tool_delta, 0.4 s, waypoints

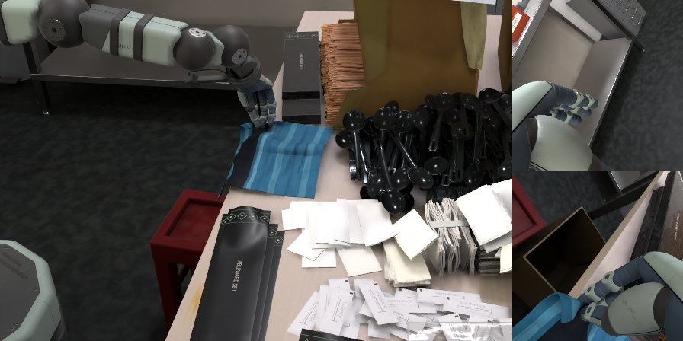R -43 709 1196, 12 97 -21, 29 17 94, 0, tips 11 39 104, 19 46 106, 4 40 102, -11 44 103. L -489 554 1712, 0 100 0, -64 0 -77, 81, tips 13 10 103, 18 -89 104, 3 -89 105, -11 -90 102. Camera 725, -4 56 82, 100 7 0

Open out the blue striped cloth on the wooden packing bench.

R499501499489501502547t501471501i498524498m500528503r501523500 L500500500500500500500
